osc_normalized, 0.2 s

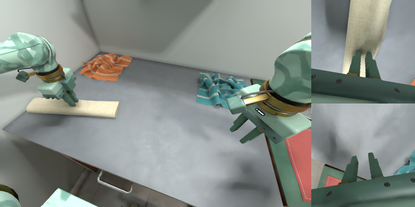R 432 -142 893, 0 0 -100, 77 64 -1, 24. L 426 435 820, -1 0 -100, 97 23 -1, 11. Base. Head 18 50. Camera 224 24 1189, 61 20 -77, 31 -95 0

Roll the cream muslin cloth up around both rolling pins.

[0.000, 0.000, 0.000, 0.000, 0.000, 0.000, 0.56, 0.054, 0.010, 0.003, 0.000, 0.000, 0.000, 0.79, 0.000, 0.000, 0.000, 0.000, 0.000]
